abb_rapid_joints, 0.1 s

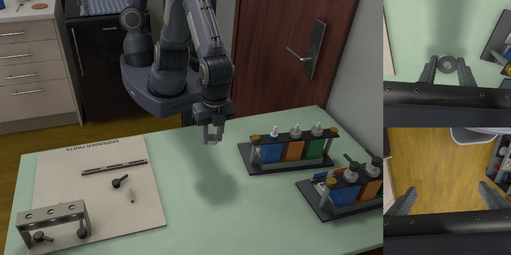R joints 20 -22 18 115 -13 85 -2, 251 -279 305, 0 0 -100, 0 100 0, 110. L joints 72 1 -10 106 -3 53 1, 106 571 150, 0 0 -100, -99 16 0, 35. Torso joints 533. Base. Camera 510 1196 775, -37 -69 -62, -88 47 1
T_ROB_R: MoveAbsJ [20.3,-22.3,18.1,114.8,-13.2,85.4,-2.4], vmax, fine, tool0;
T_ROB_R: g_MoveTo 110.0;
T_ROB_L: MoveAbsJ [71.8,1.2,-9.9,105.6,-3.2,53.2,0.7], vmax, fine, tool0;
T_ROB_L: g_MoveTo 34.8;
Set_torso [533.2];
Set_base [0.0,0.0,0.0];

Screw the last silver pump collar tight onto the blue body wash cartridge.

T_ROB_L: MoveAbsJ [75.9,1.2,-14.6,102.4,0.2,56.0,0.0], vmax, fine, tool0;
T_ROB_L: g_MoveTo 30.0;
